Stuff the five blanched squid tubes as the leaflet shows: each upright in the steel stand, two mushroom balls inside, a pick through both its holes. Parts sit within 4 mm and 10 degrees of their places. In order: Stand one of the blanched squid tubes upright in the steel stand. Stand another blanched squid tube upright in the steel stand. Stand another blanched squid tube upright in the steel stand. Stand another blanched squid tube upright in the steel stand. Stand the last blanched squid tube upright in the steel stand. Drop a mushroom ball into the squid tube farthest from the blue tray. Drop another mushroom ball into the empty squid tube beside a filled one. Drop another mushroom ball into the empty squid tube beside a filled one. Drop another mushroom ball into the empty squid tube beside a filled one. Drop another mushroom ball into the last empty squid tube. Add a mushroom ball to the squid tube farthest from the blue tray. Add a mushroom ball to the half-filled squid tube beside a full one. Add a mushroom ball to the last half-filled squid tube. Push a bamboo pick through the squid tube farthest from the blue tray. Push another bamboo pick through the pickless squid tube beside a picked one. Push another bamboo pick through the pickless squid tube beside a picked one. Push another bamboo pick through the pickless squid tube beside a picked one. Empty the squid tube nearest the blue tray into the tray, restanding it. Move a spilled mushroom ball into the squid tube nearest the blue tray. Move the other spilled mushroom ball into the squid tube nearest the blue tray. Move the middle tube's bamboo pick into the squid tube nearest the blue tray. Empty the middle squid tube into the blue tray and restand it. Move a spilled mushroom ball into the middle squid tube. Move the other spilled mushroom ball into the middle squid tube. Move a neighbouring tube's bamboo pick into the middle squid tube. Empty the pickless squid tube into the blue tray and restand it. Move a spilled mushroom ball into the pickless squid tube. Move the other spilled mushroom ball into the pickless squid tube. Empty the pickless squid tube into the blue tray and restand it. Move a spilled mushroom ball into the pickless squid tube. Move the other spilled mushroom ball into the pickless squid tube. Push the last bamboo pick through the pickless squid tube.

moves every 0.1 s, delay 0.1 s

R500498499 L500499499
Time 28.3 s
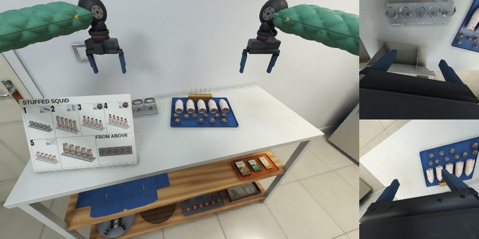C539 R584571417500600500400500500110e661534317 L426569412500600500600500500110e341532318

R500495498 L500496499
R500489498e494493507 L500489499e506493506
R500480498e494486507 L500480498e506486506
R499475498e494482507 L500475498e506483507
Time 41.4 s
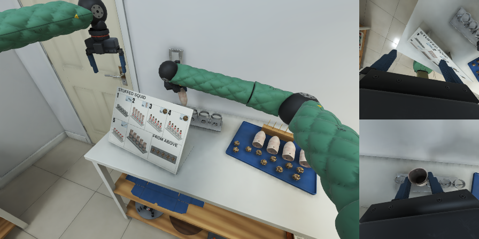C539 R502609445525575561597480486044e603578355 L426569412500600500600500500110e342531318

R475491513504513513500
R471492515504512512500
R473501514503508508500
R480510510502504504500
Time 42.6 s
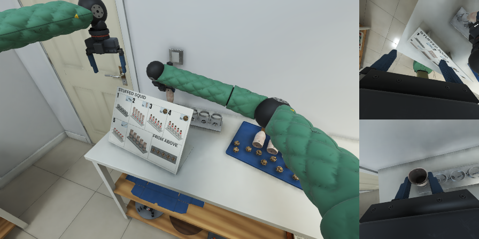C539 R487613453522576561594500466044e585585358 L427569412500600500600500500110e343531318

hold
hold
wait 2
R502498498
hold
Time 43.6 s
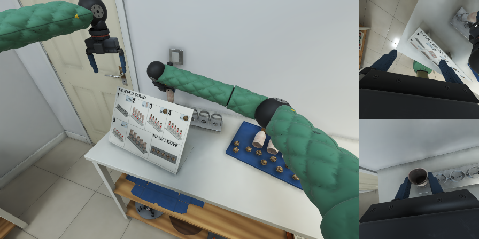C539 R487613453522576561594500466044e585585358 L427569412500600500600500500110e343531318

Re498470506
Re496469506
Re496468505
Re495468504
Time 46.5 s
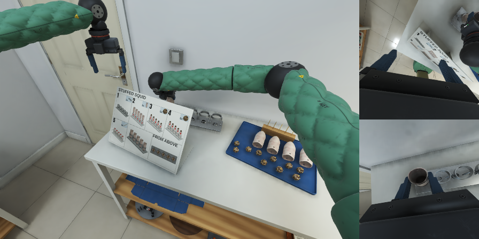C539 R487625452522576561594500467044e585555361 L427569412500600500600500500110e343531318

R502504500500500500500
hold
hold
R502500499
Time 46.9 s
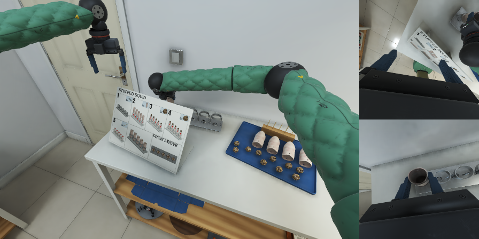C539 R487625452522576561594500467044e585555362 L427569412500600500600500500110e343531319

R502495499
R502491499e493498501
R501486499
R501486498
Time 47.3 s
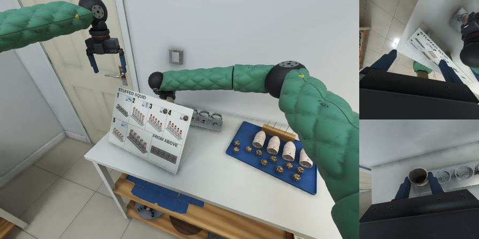C539 R487624452521576561594500467044e586553361 L427570412500600500600500500110e343531318

R501490498
R501493498
R501495499
hold
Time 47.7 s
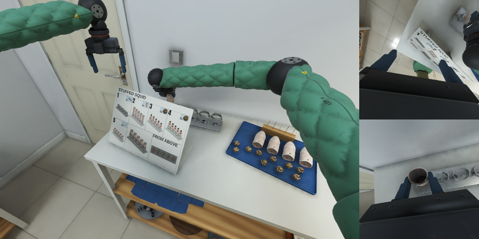C539 R487620452522576561594500467044e586551361 L427569412500600500600500500110e343531318

hold
hold
hold
R501501499
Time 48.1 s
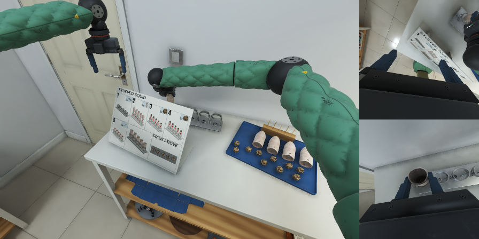C539 R487620452522576561594500467044e586551361 L427569412500600500600500500110e343531318

R501505499
R501509499
R501510499
R501511499
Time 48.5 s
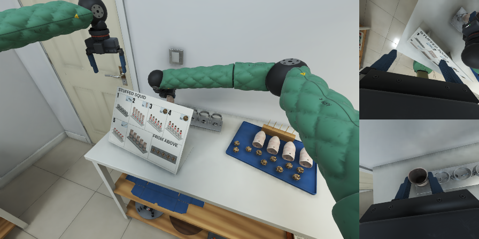C539 R487623452521576561594500467044e586552361 L427569412500600500600500500110e343531318

R501509499
R501505499
hold
hold
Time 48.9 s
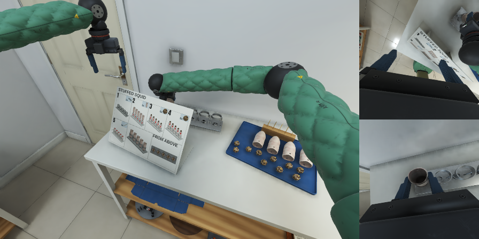C539 R487627452522576561594500467044e585555361 L427569412500600500600500500110e343531318

hold
R502502499
R502506499
R501508499
R501506499
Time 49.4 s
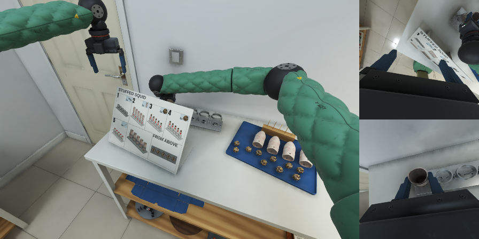C539 R487629452522576561594500467044e585556361 L427569412500600500600500500110e343531318

R501504498
R501502498500499500513
hold
hold
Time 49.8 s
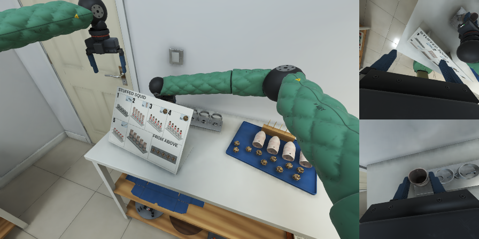C539 R487631452521576561595500468057e585557361 L427569412500600500600500500110e343531318

hold
R501496499
R500485497
R501471494e496489501 Le505502506
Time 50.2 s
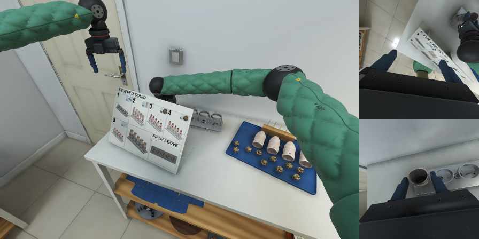C539 R487631452521576561595500468057e585557361 L427569412500600500600500500110e343531318

R506458489e504480499
R514455484500499499500
R527469478498496495500
R537488477496491492500
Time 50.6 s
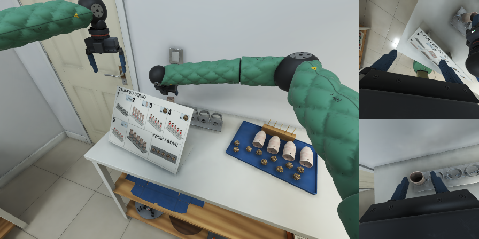C539 R491614447521576562595499469057e590548360 L427569412500600500600500500110e343531318

R536500480494488489500
R531504483493487487500
R525504485493486487500
R525503486493486487500e513492495
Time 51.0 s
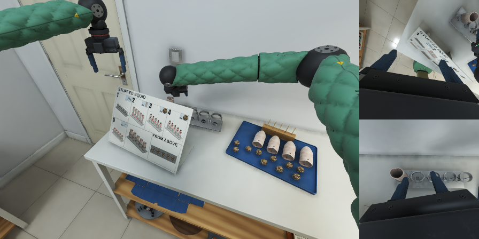C539 R504614440523577559597481487057e603542356 L426569412500600500600500500110e342531318

R524502486493487488500e509490496
R524503486493487488500e509493496
R526503485493486487500
R527503486493486487500
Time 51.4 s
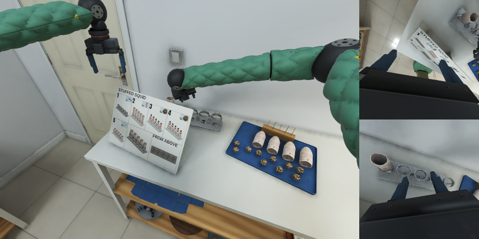C539 R514617434526578557592463509057e610537353 L426569412500600500600500500110e342531318

R524503486494486487500
R525503486493486487503
R524503486493487488500
R525502487494487488500
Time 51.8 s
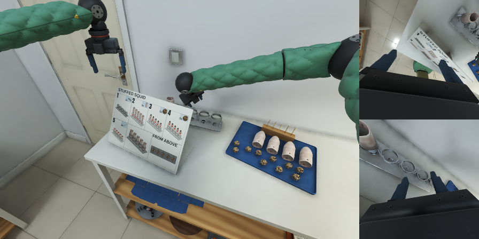C539 R524618429529578555580448532060e617533350 L426569412500600500600500500110e342531318

R525503486494486487500e507492495
R525502486493486487500e506491495
R525502486493486487500e507494495
R525503486493486487500e507495495
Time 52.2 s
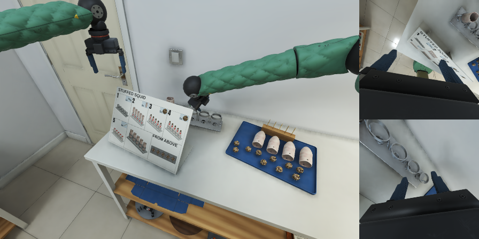C539 R533620424532578554563440549060e622528346 L426569412500600500600500500110e342531318

R524502487494487488500e507495495
R524503487493487488500e506494495
R526503486493486487500
R525502486493486487500
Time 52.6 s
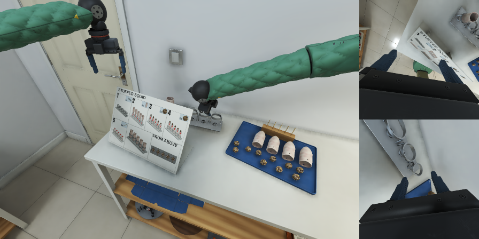C539 R543622419536577553540436566060e628524342 L426569412500600500600500500110e342531318

R524502486494487488500e510501494
R524502487494487488500e517512493
R525503487493486487500e516512493
R526504487493486487500e516510492
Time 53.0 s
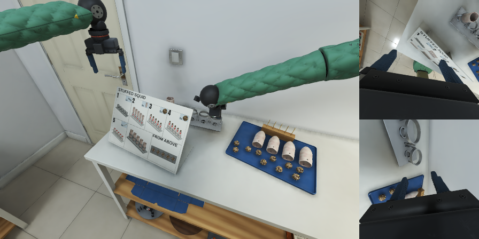C539 R554623413539575554510438578060e634523338 L426569412500600500600500500110e342531318

R524502487494487488500e515510492
R524503486494487488500e520517490
R525502487494486487500e517512490
R524503487494486487500e516512490
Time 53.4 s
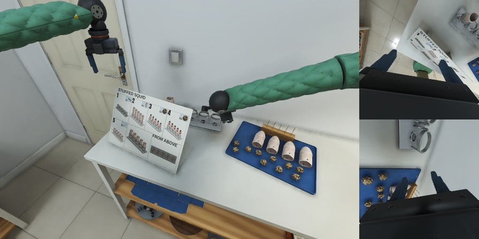C539 R564625408542572555482447583060e643526332 L426569412500600500600500500110e342531318

R524502487494487488500e517516489
R525503486493487488500e516510488
R525503487493486487500e515506488
R524502487494486487500e516512487
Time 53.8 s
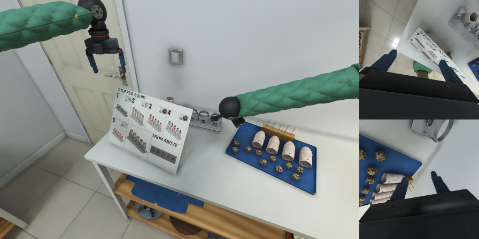C539 R574626403543570557457460581060e652530325 L426569412500600500600500500110e342531318

R524503487494486487500e520517484
R524503487493486487500e520520483
R524502487494487487500e519513483
R525502486494486487503e517510482
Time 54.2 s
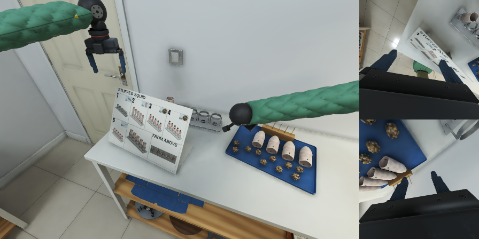C539 R583628398544567559437476574060e661535317 L426569412500600500600500500110e342531318

R528504484494486488500e521512476
R531506483494488489500e525518471
R533513482495491491500e523525471
R529520484498495495500e519530475
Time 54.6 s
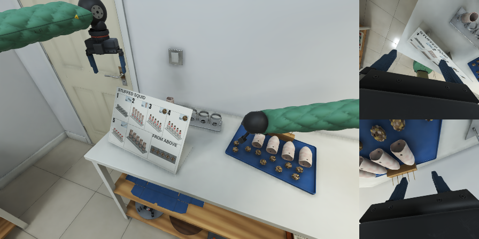C539 R594630392544565562421495561063e672540305 L426569412500600500600500500110e342531318

R518520490500498498500e509524488
R506514496e501511501
R499507499e496506507
R498501499500500500500
